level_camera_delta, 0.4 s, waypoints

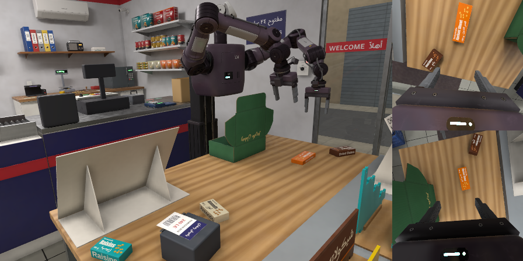R 403 177 1177, 23 95 20, 60 2 -80, 84. L 608 268 1317, -1 100 0, -78 -1 62, 84. Base. Camera 493, -1 25 97, 100 5 0

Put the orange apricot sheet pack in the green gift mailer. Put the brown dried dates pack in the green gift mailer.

R556637510501494496500 L597607461500553500500 B500500500
